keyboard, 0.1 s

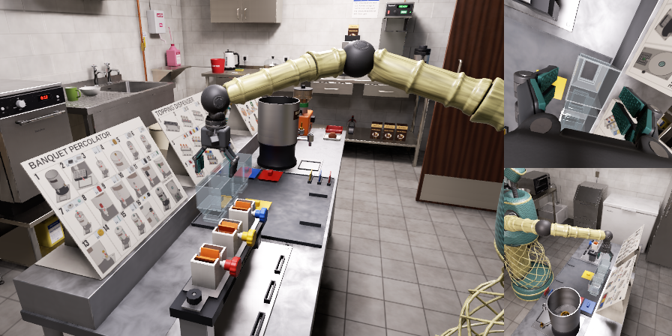R -115 428 1023, -3 100 1, -97 -3 24, 100. Base. Camera 614, 0 38 93, 100 0 0

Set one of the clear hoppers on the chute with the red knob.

> a2 f3 w3 e1 l1
